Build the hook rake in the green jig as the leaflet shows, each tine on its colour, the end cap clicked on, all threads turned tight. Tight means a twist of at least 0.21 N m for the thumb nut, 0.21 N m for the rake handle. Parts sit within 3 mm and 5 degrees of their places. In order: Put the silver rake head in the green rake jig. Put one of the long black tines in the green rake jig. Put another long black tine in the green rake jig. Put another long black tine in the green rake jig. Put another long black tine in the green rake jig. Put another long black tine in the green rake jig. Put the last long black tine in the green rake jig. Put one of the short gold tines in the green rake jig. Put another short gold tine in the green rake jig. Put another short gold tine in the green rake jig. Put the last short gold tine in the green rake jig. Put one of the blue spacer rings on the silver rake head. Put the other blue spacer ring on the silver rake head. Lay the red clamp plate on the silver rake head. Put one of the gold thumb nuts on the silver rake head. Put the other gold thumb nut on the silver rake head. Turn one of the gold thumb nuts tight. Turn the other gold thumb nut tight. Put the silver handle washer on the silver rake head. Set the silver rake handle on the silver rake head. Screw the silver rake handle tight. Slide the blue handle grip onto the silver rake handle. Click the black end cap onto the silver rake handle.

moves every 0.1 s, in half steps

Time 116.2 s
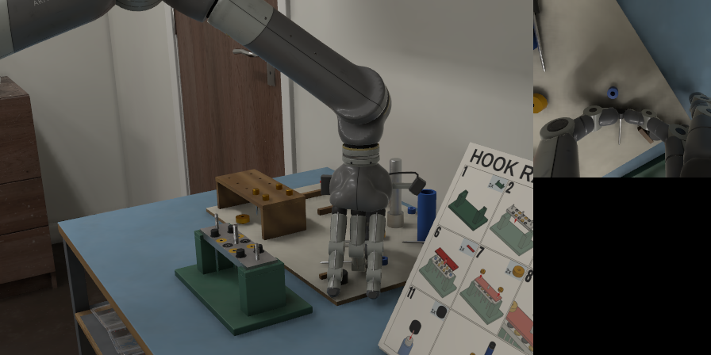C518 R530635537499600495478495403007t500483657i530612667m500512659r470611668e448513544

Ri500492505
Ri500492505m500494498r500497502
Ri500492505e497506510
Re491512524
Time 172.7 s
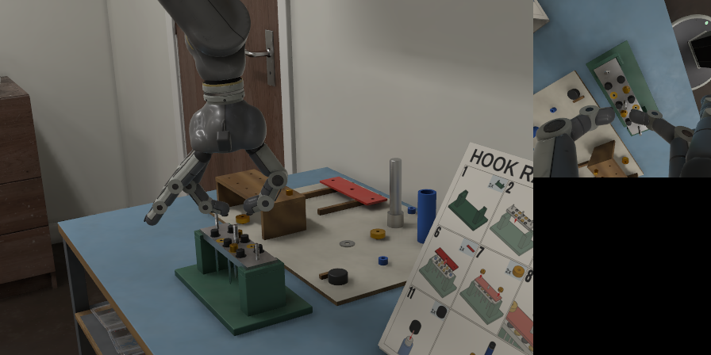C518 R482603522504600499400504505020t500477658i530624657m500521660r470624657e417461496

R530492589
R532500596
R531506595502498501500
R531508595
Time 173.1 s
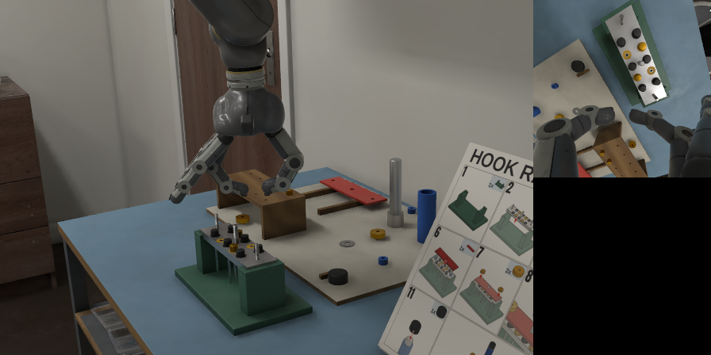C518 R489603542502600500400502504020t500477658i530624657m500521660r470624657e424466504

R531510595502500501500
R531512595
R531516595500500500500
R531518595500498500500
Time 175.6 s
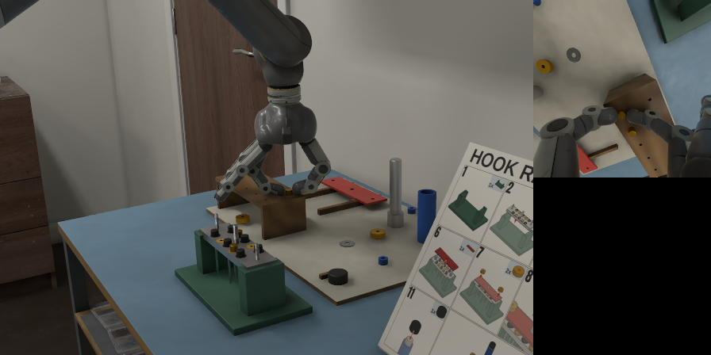C518 R502619583500600501400500504012t500481657i530624657m500516659r470624657e443491528

Rt500503501m500496501
Rm500496501
Rt500499500m500499500
Rt500500499i500495504m500498498r500495504
Ri500493506r500493506
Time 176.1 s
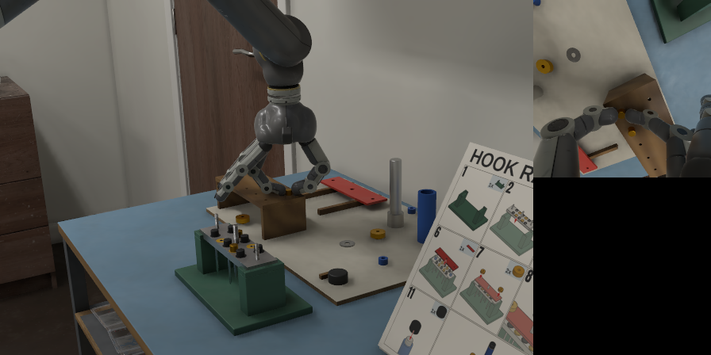C518 R502619583500600501400500504010t500482657i530622659m500515660r470622659e443491528

Rt500502499i500493506m500496499r500492506
Ri500492506r500492506
Ri500492506r500492506
hold
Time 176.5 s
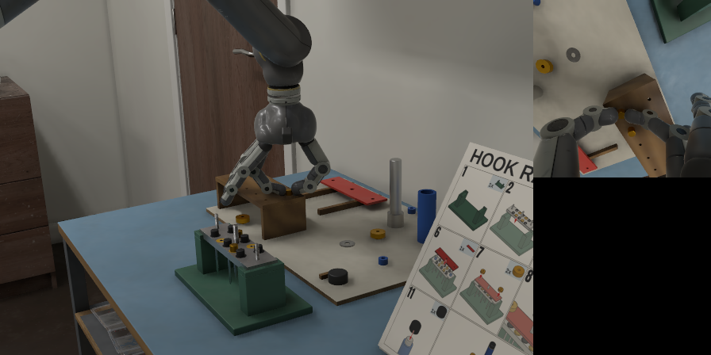C518 R502619583500600501400500504009t500482657i530613666m500514660r470613666e443491528

R500488500i500494504r500495504
R500470500
R500458500
R498456499r500500499
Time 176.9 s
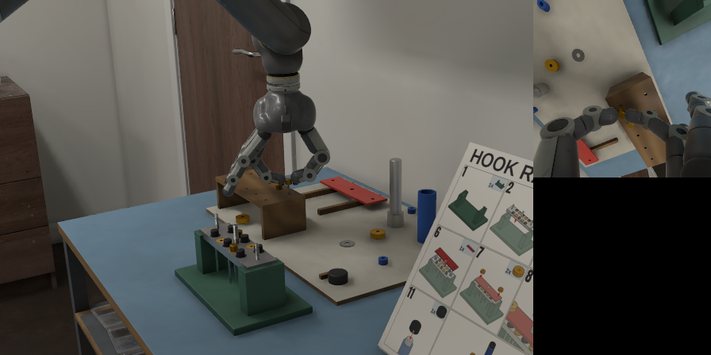C518 R502612583500600501400500504009t500482657i530609669m500514660r470609669e442489527

R500456500
R500458500r500500499
R495462493500498500500m500497498r500499501
R484472482499496502500
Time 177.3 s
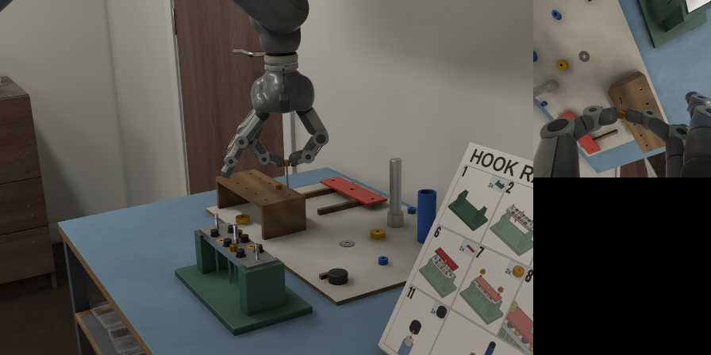C518 R501603582500600501400500503009t500482657i530608669m500514660r470609669e438484525

R469476462499494502500
R453476444500490500500
R442476429500490500500
R435478421500490500500
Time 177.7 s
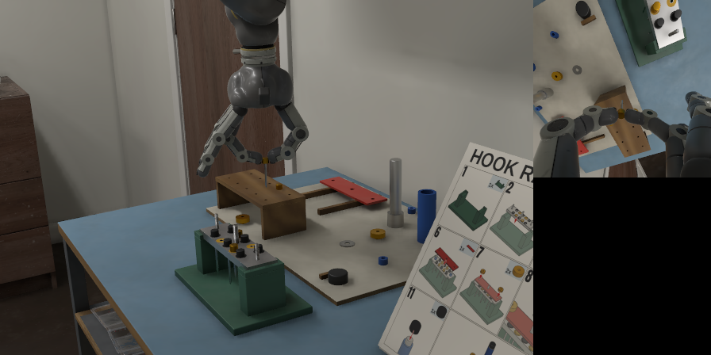C518 R490598569501600501400501496008t500482657i530608669m500514660r470608670e431473517

R434480420499490502500
R434480417499488502500
R432482419500488503500
R434484420500490503500
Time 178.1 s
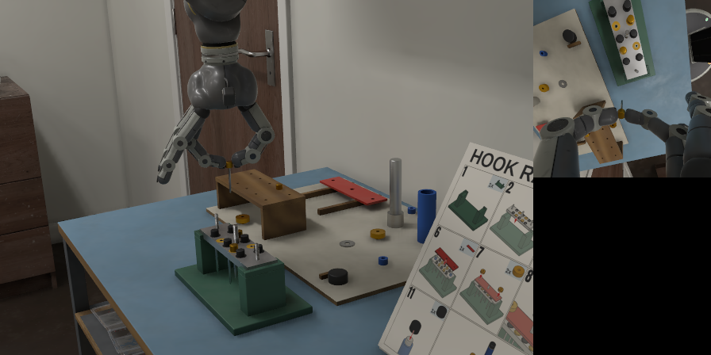C518 R475594551501600501401501487008t500482657i530608669m500514660r470608670e417461506

R437486422499490502500
R438490424499490502500
R447496438500492503500
R463502457500492503500
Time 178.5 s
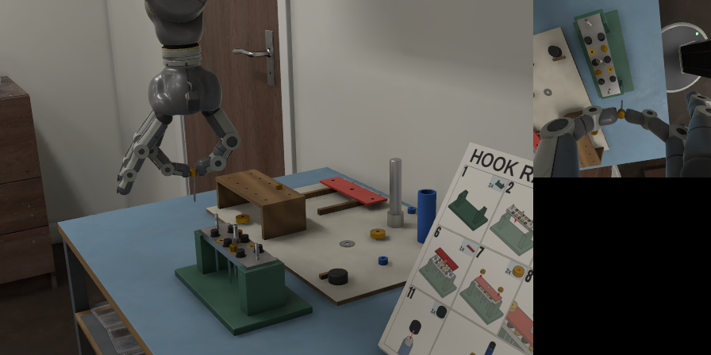C518 R462593536500600501402501480008t500482657i530608669m500514660r470608670e403454500

R482504478e489496485
R494502492
R500500497499500502500
hold
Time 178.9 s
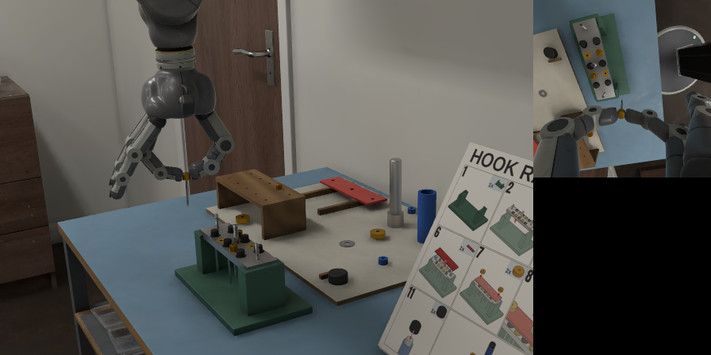C518 R461593534500600501402500478008t500482657i530608669m500514660r470608670e401453499

hold
R511504493
R525508482e521508484
R532512474501500498500e526512478
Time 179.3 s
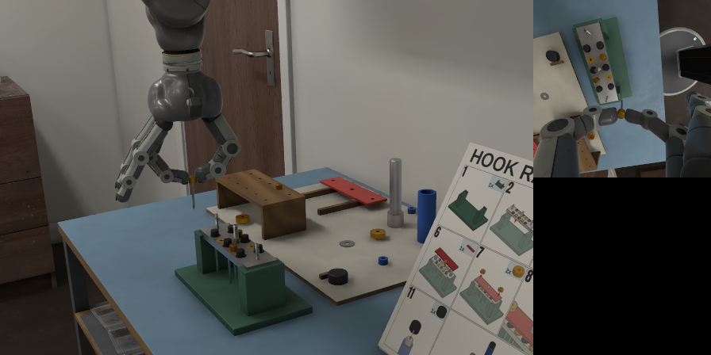C518 R464594531500600501402500478008t500482657i530608669m500514660r470608670e404454497

R532514474500500497500e525512479
R528516479e525514479
R528516482e526516475
R526518480500500497500e526516472
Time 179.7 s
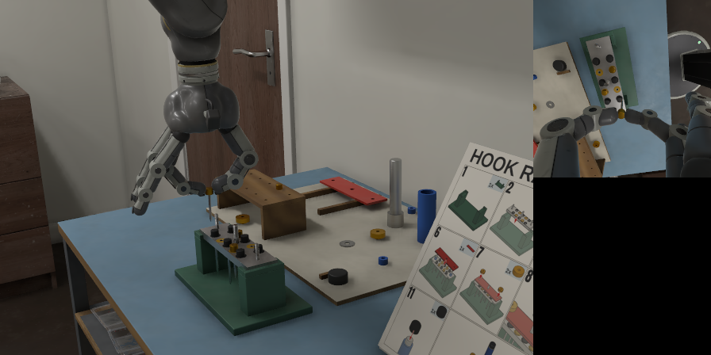C518 R471598526501600501402501478008t500482657i530608669m500514660r470608670e410458492

R521520484e526516472
R513522490e522514479
R508522494
R504518498
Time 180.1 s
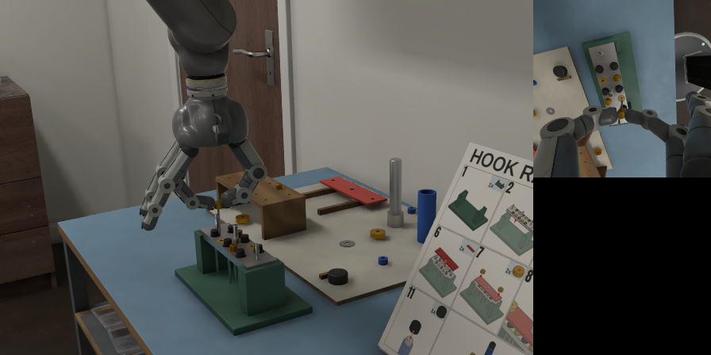C518 R474603524501600501402501478008t500482657i530608669m500514660r470608670e415461487

R502512501
R500510503
R497510503501500498500
R499508502
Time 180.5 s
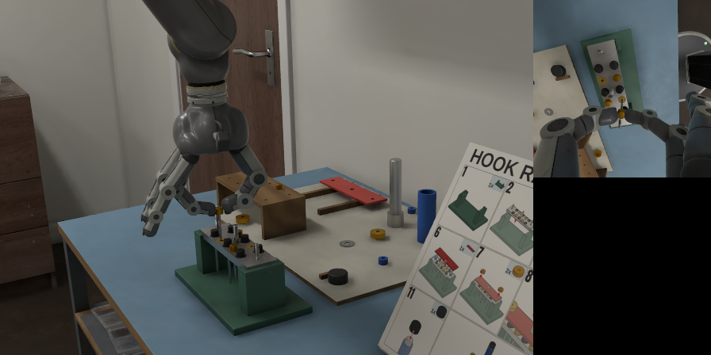C518 R474605525502600501402502478008t500482657i530608669m500514660r470608670e417462488

R500506500
hold
hold
hold
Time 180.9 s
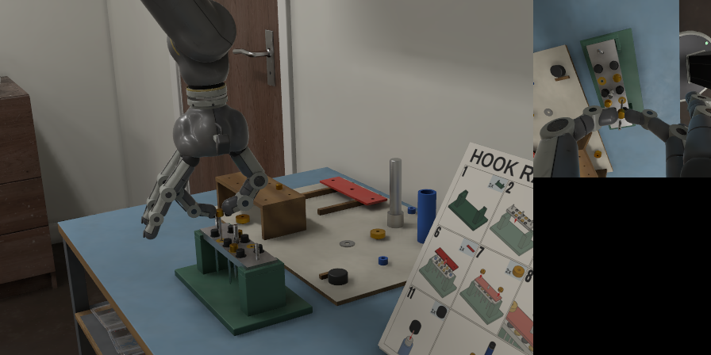C518 R474606525502600501402502478008t500482657i530608669m500514660r470608670e417463488

R500512500
R500524500
R500526500
R498522499
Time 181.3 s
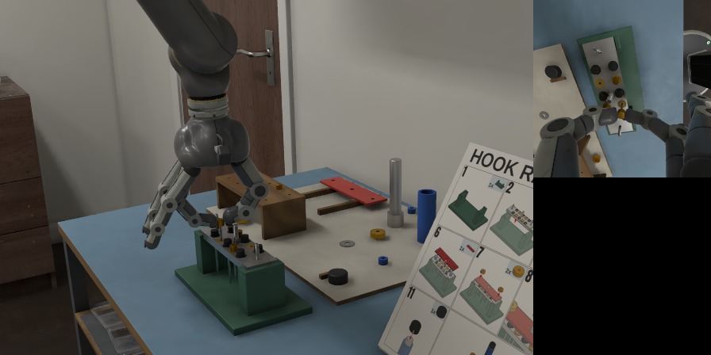C518 R474610525502600501402502478008t500482657i530608669m500514660r470608670e420465488

R500518500
R500518500
hold
hold
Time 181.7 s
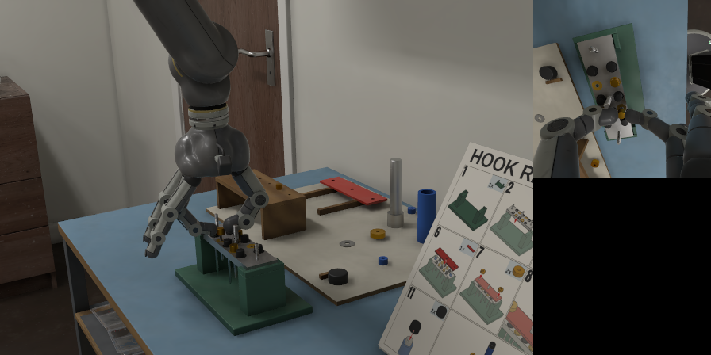C518 R474613524502600501402502478008t500482657i530608669m500514660r470608670e423466488

R500500500
hold
hold
hold
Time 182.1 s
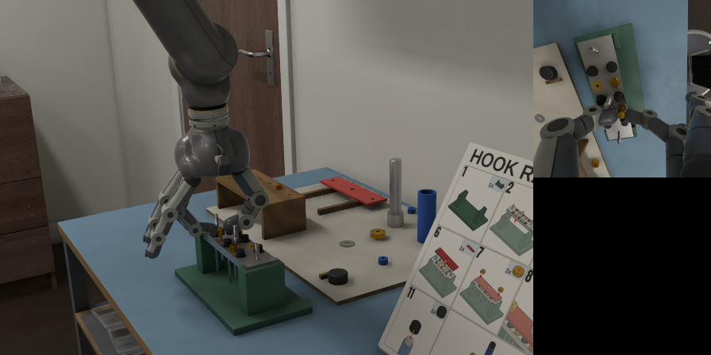C518 R474614524502600501402502478008t500482657i530608669m500514660r470608670e423466488

Rt500501500m500499500
Rt500500501m500499500
Rt500498500m500502500
Rt500497500m500503500
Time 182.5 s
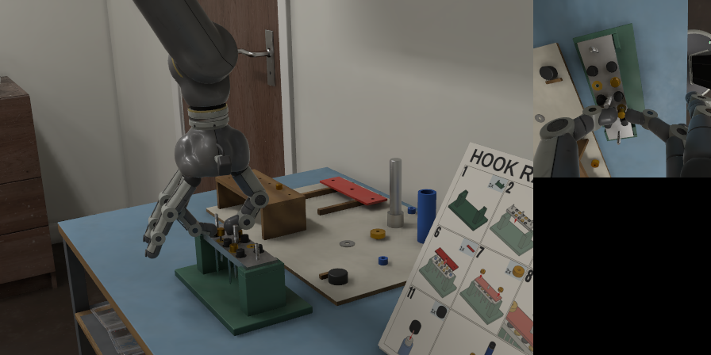C518 R474614525502600501402502478011t500481658i530608669m500515660r470608670e423466488

Rt500496499m500504499
Ri500504498m500505500r500504497
Rt500498500i500510493r500510493
Ri500512491r500513491
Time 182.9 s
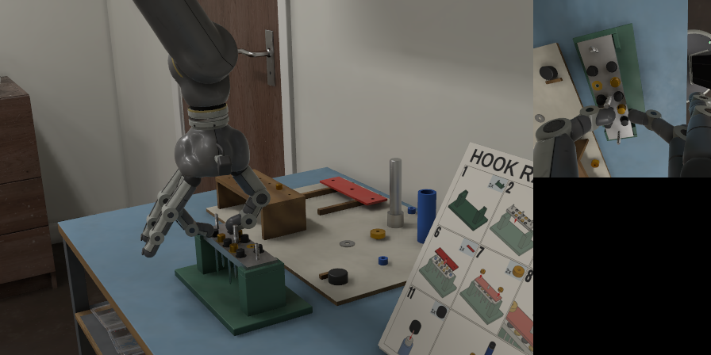C518 R474614525502600501402502478018t500478657i530612667m500519660r470611667e423466488

Ri500510492r500512491
Ri500507494r500508494
R500488500i500505496
R500468500r500503497
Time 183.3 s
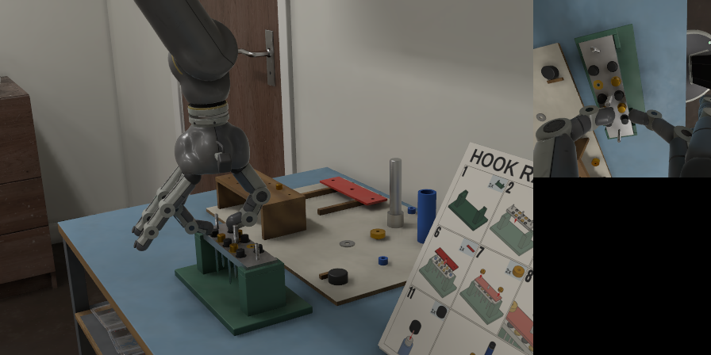C518 R474612525502600501402502478020t500477658i530624658m500520660r470623659e422466488

R501462506r500502498
R504472517
R513486534499500502500
R521494559
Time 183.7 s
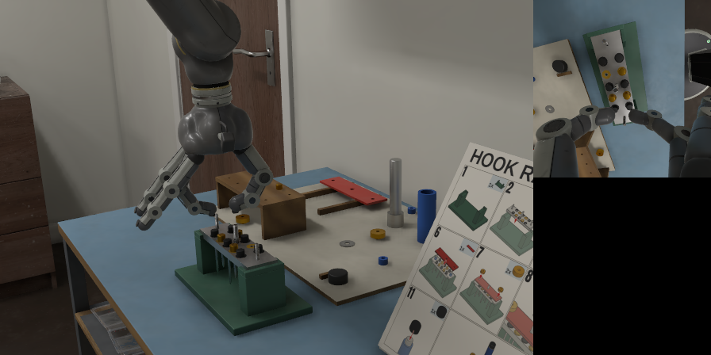C518 R476606530502600501402502478020t500477658i530625657m500520660r470625657e420464489

R526498578
R530500589
R532502593
R533504595500500500500
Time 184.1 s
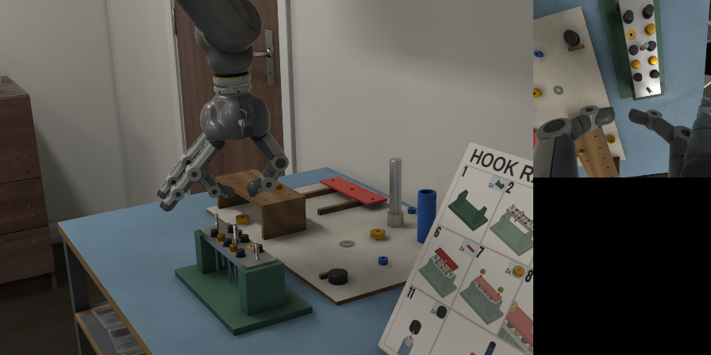C518 R482606547501600500402501478020t500477658i530625657m500520660r470625657e428469498

R535506596
R535508596500500500500
R533508595
R532510593
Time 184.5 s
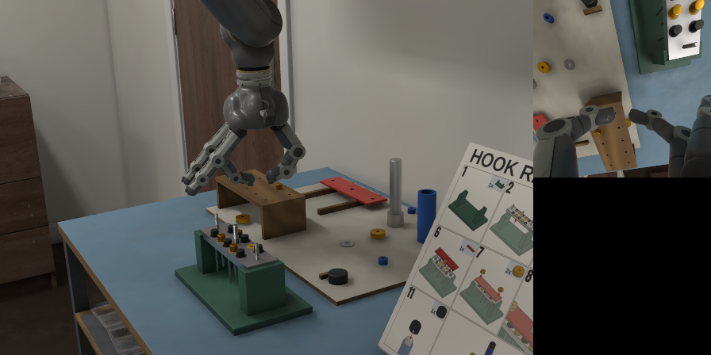C518 R490608571500600500402500478020t500477658i530625657m500520660r470625657e437478510

R530510592500498500500
R530512589
R527514574
R518516554
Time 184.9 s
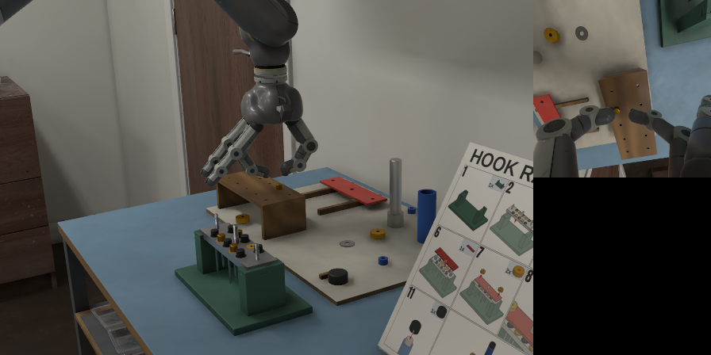C518 R496611588500600499403499477020t500477658i530625657m500520660r470625657e443489523

R510512529
R504504511
hold
hold
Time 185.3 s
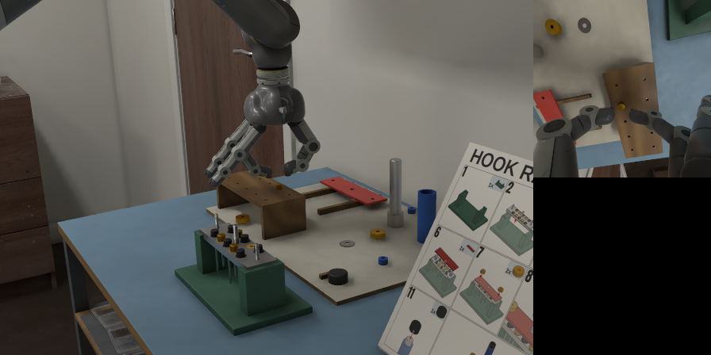C518 R497612592500600500403500477020t500477658i530625657m500520660r470625657e444492526

R500500500
R500510500
R500526500502500501500
R498534499
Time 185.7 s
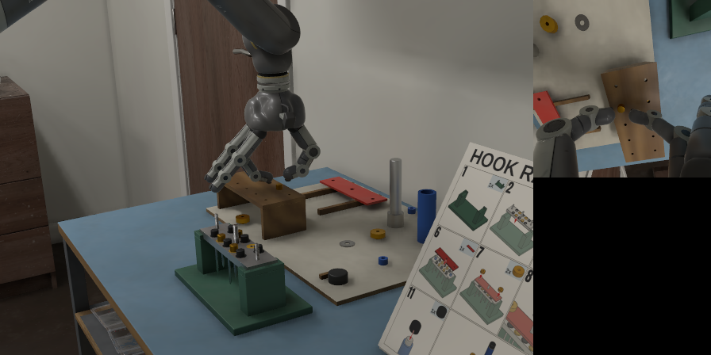C518 R497616592500600500403500477020t500477658i530625657m500520660r470625657e445493526

R501528498
R500516500
hold
R498502499
hold
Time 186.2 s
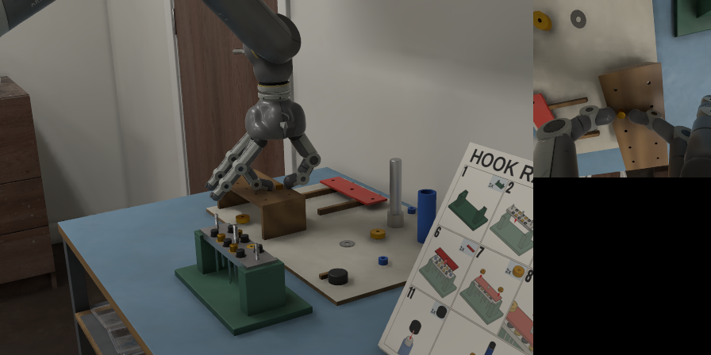C518 R497619592500600500403500477019t500477658i530625657m500520660r470625657e446495526

hold
Rt500505500m500495500
hold
hold
Rt500504500m500496500
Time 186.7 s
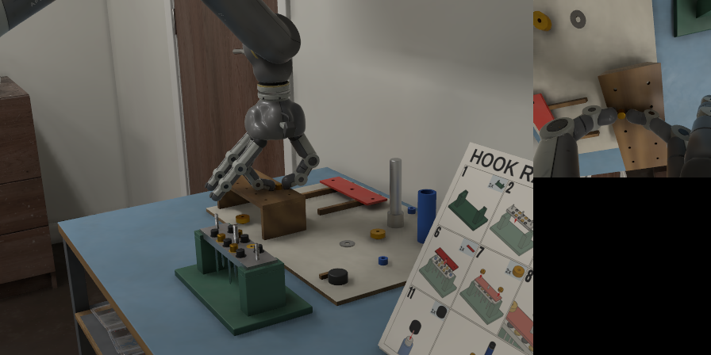C518 R497619592500600500403500477012t500481658i530625657m500516660r470625657e446495526

R500502500t500500501m500496500
Rt500499500m500500501
Rt500500499i500498501m500498499r500497503
Ri500495504r500493506
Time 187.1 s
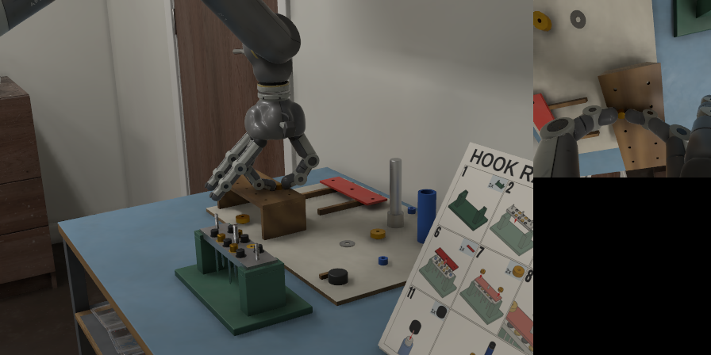C518 R497619592500600500403500477010t500481658i530624658m500514660r470624657e446495526

Rt500502499i500494505m500497498
Ri500492506m500497499r500494505
Ri500492506r500494504
Ri500492506r500494504
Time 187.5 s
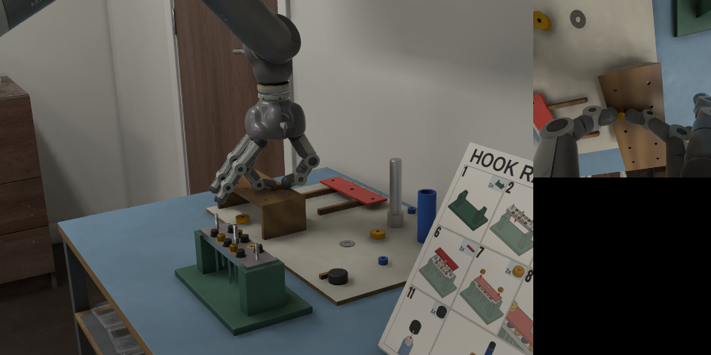C518 R497619592500600500403500477009t500481657i530617663m500514659r470618663e446495526

Ri500493505
R500492500r500494504
R500476500
R500462500
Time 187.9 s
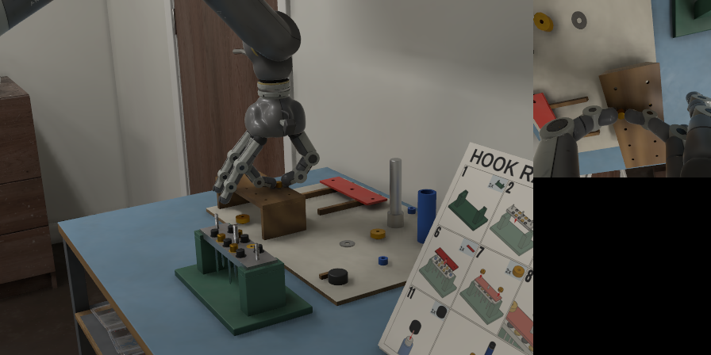C518 R497617592500600500403500477009t500481657i530609669m500514660r470610668e446494526

R500456500
R500456500
R500458500
R501464496
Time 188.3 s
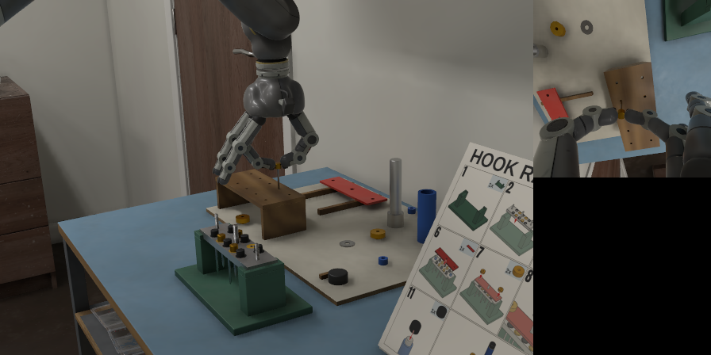C518 R497607592500600501403500477009t500481657i530609669m500514660r470608669e443489524

R501474486
R501480467
R501484442
R503486420
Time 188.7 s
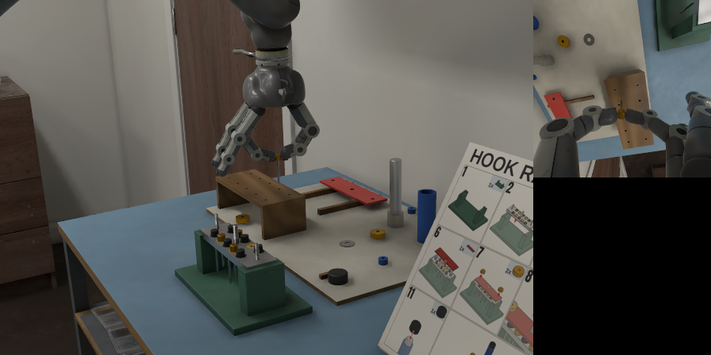C518 R497602584500600500403500477009t500481657i530609669m500514660r470608669e441484519

R503490404
R504492400
R503492399499502502500
R503494399
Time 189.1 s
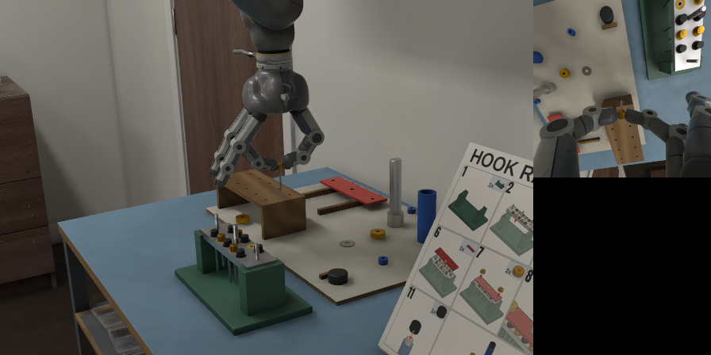C518 R498600562500600500402500478009t500481657i530609669m500514660r470608669e437477506

R503496399
R504496400
R504498400
R504500400e485492439
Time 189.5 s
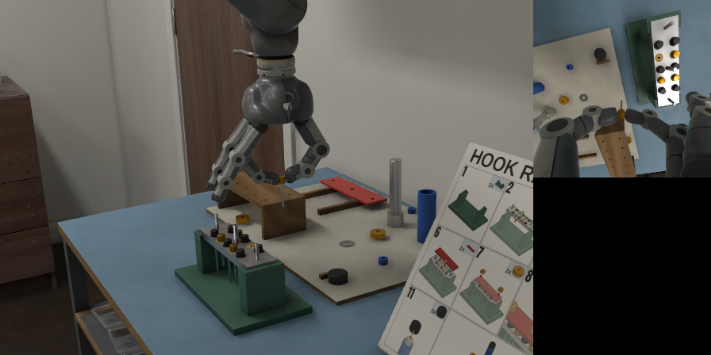C518 R499599540500600500402500478009t500481657i530609669m500514660r470608669e432473495

R503502404e491504423
R502506419e495512424
R501510442e497514443
R501508467e498510467
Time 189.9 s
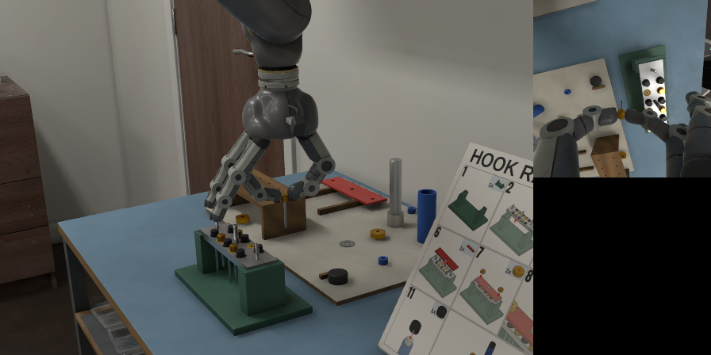C518 R499601522500600500402500478009t500481657i530609669m500514660r470608669e431475479

hold
R501500498500502500500
hold
R500500500
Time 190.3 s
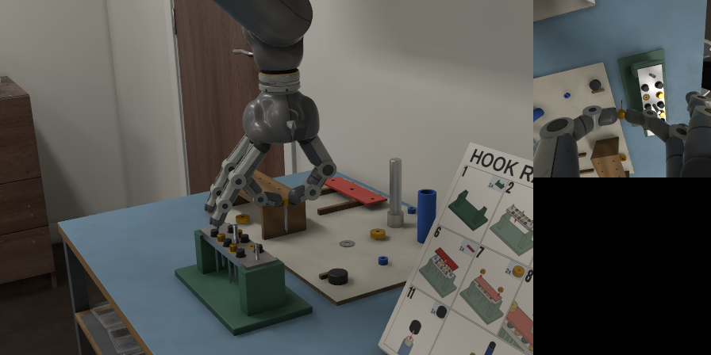C518 R500601521500600500402500479009t500481657i530609669m500514660r470608669e431476478

R487500497
R466502491
R455504486498500499500
R456504484
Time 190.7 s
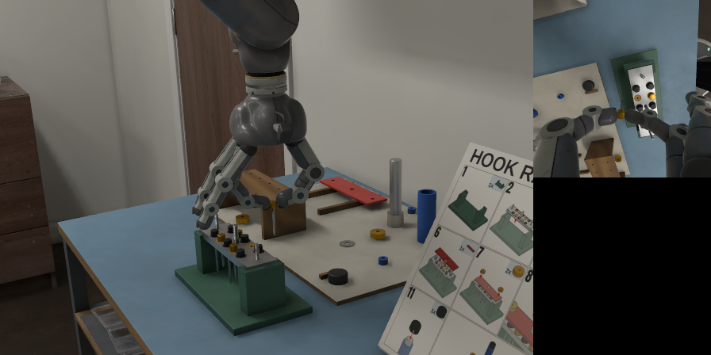C518 R493602519500600500402500479009t500481657i530609669m500514660r470608669e427473477

R462504490
R468506489
R477510494499500502500
R490510500
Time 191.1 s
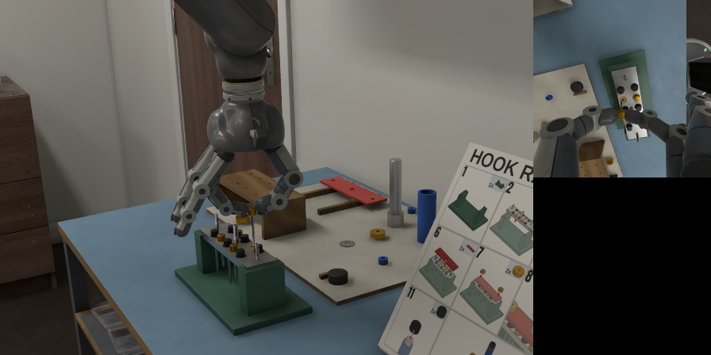C518 R486603517500600499402500479009t500481657i530609669m500514660r470608669e423470477

R497510503
R497508503
R499508502
R500506503
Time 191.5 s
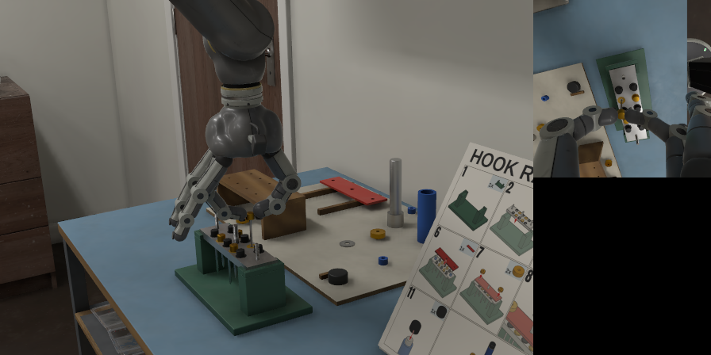C518 R486605517500600499402500479009t500481657i530609669m500514660r470608669e424470477

R502504501
hold
hold
hold
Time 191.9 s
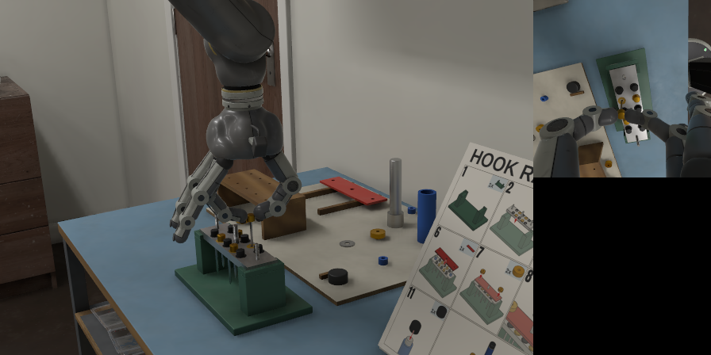C518 R486606517500600499402500479009t500481657i530609669m500514660r470608669e425471477

R498512499
R498524499
R500526500
R500520500
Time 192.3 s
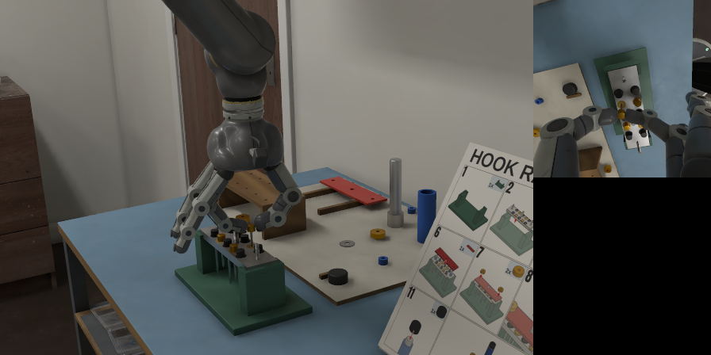C518 R486610517500600499402500479009t500481657i530609669m500514660r470608669e427473477

R500518500
R500516500
R500510500
hold
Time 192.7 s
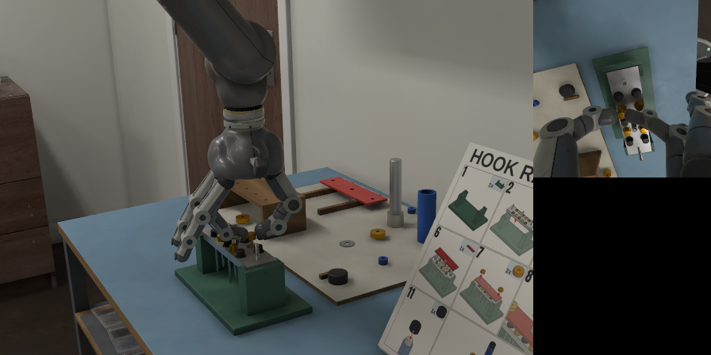C518 R486613517500600499402500479009t500481657i530609669m500514660r470608669e429474477

hold
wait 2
Rt500501500m500499500
Rt500499500m500501500
Rt500498500m500502500
